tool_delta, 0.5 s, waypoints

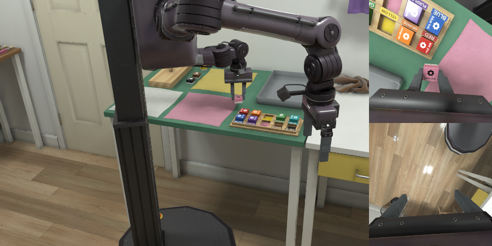R 288 597 920, 0 100 0, -7 0 100, 110. L 168 795 1617, 0 100 0, -100 0 3, 32. Base. Camera 862, -3 49 87, 100 7 0

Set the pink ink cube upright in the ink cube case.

R500500500500500500500 L601432499500500532495 B500500500
